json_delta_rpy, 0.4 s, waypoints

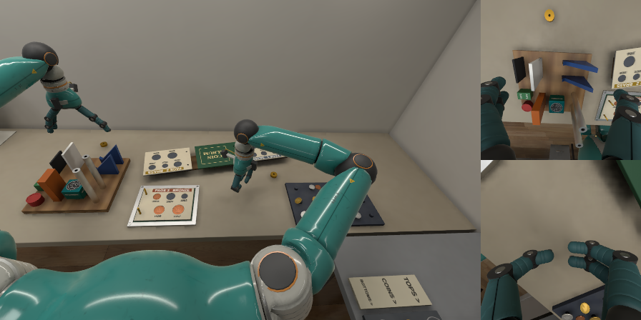R 474 -200 53, 1 0 -100, 87 -49 1, 19, tips 0 -18 130, 12 17 130, -12 17 130. L 608 351 189, 0 0 -100, 0 -100 0, 126, tips 0 88 137, 12 -87 138, -12 -87 138. Base. Camera -30 -130 651, 72 -8 -68, -6 -100 6

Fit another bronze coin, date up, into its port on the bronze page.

{"right": {"position": {"x": 10.2, "y": -147.4, "z": -0.2}, "rotation": {"roll": -0.2, "pitch": 0.0, "yaw": 3.8}, "thumb": {"thumb_x": 0.0, "thumb_y": 0.0, "thumb_z": -0.2}, "index": {"index_x": 0.0, "index_y": -0.1, "index_z": 0.1}, "middle": {"middle_x": 0.0, "middle_y": -0.4, "middle_z": 0.2}}, "left": {"position": {"x": 0.1, "y": 0.2, "z": -0.2}, "thumb": {"thumb_x": 0.0, "thumb_y": 0.0, "thumb_z": -0.8}, "index": {"index_x": 0.0, "index_y": -0.8, "index_z": -0.6}, "middle": {"middle_x": 0.0, "middle_y": -0.2, "middle_z": 0.6}}, "base": {"forward": 0.1, "left": -0.1, "turn_left": 0.0}}
